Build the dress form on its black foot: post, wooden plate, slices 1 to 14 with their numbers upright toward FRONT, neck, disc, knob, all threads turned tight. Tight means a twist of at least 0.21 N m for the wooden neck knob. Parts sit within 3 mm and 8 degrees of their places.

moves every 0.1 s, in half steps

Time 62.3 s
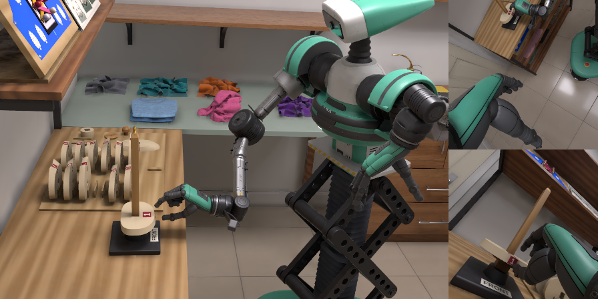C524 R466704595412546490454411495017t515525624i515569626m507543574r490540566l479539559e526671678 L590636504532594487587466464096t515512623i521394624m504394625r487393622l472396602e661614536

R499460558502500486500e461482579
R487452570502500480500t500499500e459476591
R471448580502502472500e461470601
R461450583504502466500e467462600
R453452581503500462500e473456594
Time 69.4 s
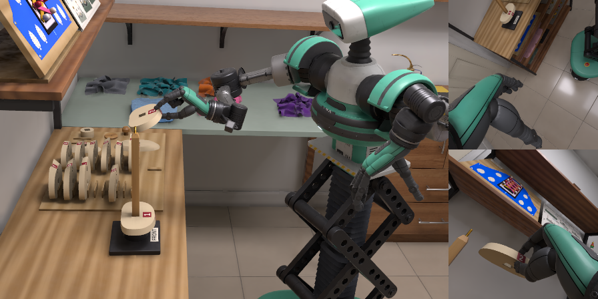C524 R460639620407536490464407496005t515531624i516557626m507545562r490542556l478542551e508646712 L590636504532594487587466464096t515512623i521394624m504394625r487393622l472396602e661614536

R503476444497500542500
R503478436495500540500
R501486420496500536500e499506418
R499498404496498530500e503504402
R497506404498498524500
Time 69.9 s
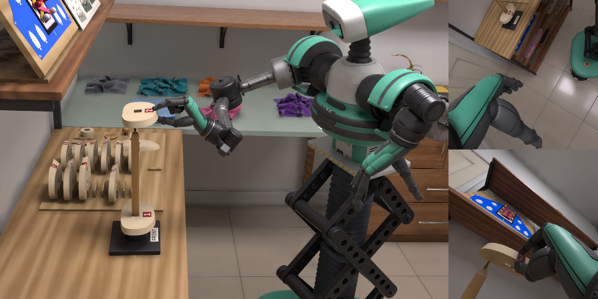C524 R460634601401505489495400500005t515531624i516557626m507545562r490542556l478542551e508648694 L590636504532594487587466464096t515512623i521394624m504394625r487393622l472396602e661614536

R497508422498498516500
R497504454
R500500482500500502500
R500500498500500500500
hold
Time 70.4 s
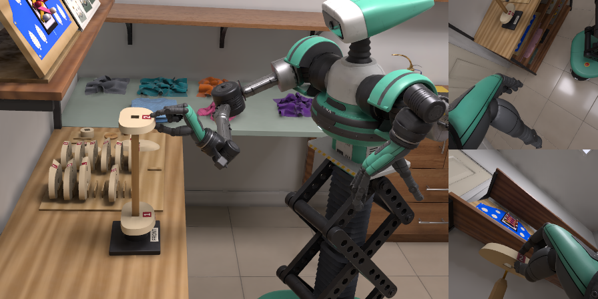C524 R460635592401500489500400500005t515531624i516557626m507545562r490542556l478542551e510649682 L590636504532594487587466464096t515512623i521394624m504394625r487393622l472396602e661614536

hold
hold
hold
R500516502498500502500
R500534500496502502500
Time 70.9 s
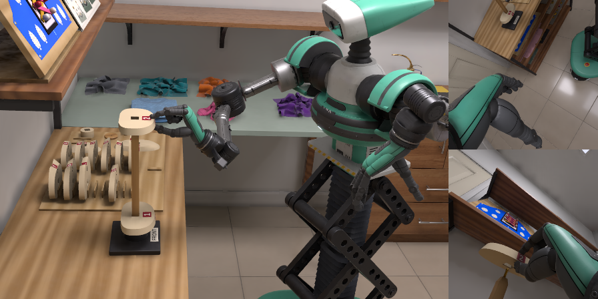C524 R460637593401499489501400501005t515531624i516557626m507545562r490542556l478542551e510649682 L591636504532594487587466464096t515512623i521394624m504394625r487393622l472396602e661614536

R500546500
R502542498
R500540500
R500536500t502511497i502489496r500501500e506508494
R500522500t501504499i501496499r500501500
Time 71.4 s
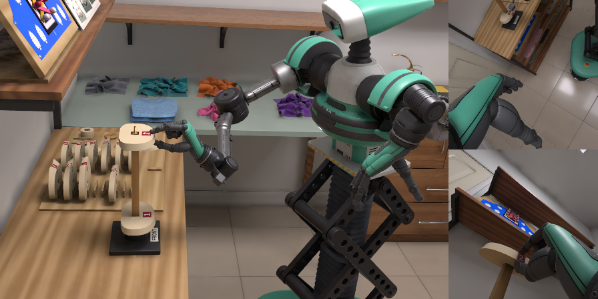C524 R460647592401499490501400501006t515531624i516558626m507545562r490543556l478542551e513654680 L590636504532594487587466464096t515512623i521394624m504394625r487393622l472396602e661614536

Rt500499500i500501500r500499500
Rt500499500r500499500
Rt500498500i500502500
Rt500498500
Rt500495500i499507500m500500502r500500501l500499501
Rt500493500i499510499r500498503l500499503
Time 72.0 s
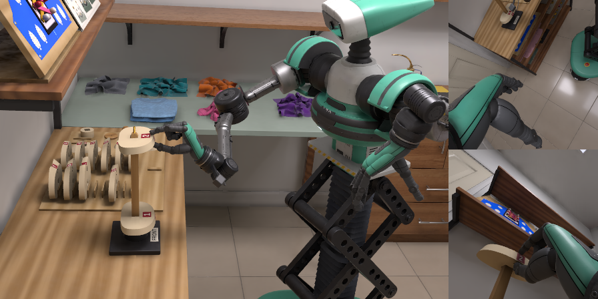C524 R460648592401499490501400501011t515527624i516562626m507545563r490542556l478541551e513654680 L590636504532594487587466464096t515512623i521394624m504394625r487393622l472396602e661614536

Ri499508499m499499507r500499506l501498506
Rt500497500m499499504
R500504502i500501500m500499508r500500503l500499502
R500522502m500499504r500500502l500500502
R500548502m500499504r500500502
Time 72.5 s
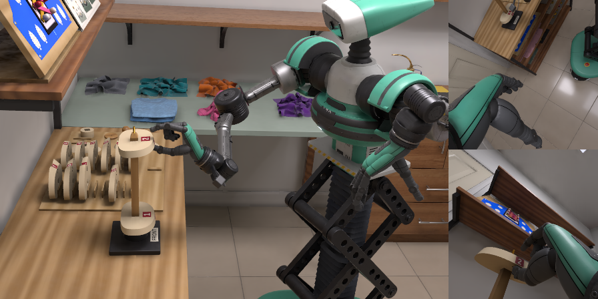C524 R460649592401499490501400501020t515521624i515570625m507543572r490540562l478539556e513654680 L590636504532594487587466464096t515512623i521394624m504394625r487393622l472396602e661614536

R498572500m500500502r500500502
R498588502502500498500r500500502l500500502
R498594502m500501502r500500502
R498596502
R498594500l501500501e538526465
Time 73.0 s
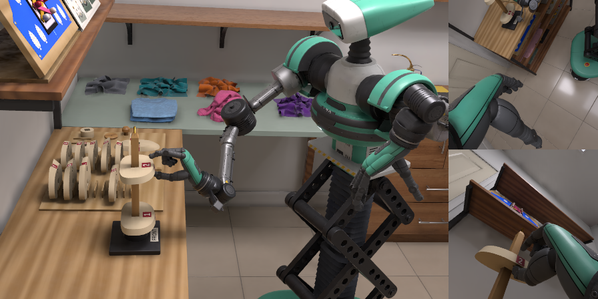C524 R459670593401500490500400501021t515521624i515570625m506543574r490540566l478539559e520663675 L590636504532594487587466464096t515512623i521394624m504394625r487393622l472396602e661614536

R500590500502498498500e540524463
R498572500502498494500e532518476
R496554502502500486500
R494536502502500482500
R496526500504500480500
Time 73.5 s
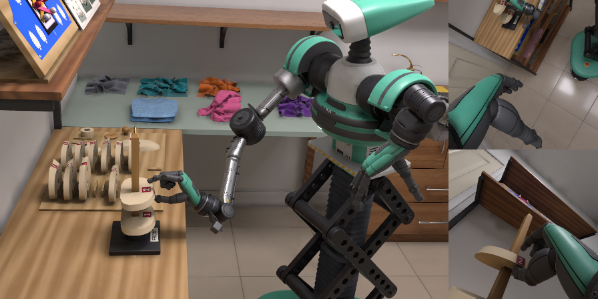C524 R459687593401507489493400499021t515521624i515570625m506543574r490541566l479539560e526667670 L591636504532594487587466464096t515512623i521394624m504394625r487393622l472396602e661614536

R494522500504500480500
R494522500502500480500
R494522500502500480500
R496522498502500480500
R496520498502500480500
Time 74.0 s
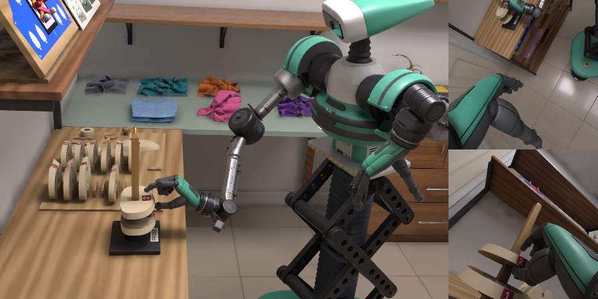C524 R457694593403524489477403497021t515521624i515570625m506544574r490541566l479539560e526668673 L590636504532594487587466464096t515512623i521394624m504394625r487393622l472396602e661614536

R496520500502500482500
R506518502502500486500
R518514502502500490500
R526512502t500501500
R528510504
